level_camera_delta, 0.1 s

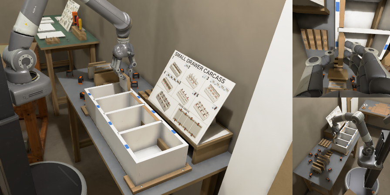R -92 612 1314, 3 100 -1, -87 2 -49, 14, tips 0 -20 176, 30 17 178, 0 17 178, -30 17 178. Base. Camera 835, 2 50 87, 100 -5 0

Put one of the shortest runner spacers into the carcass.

R503523499502500501486t500506498i500496499m500495498r500496499 B500500500
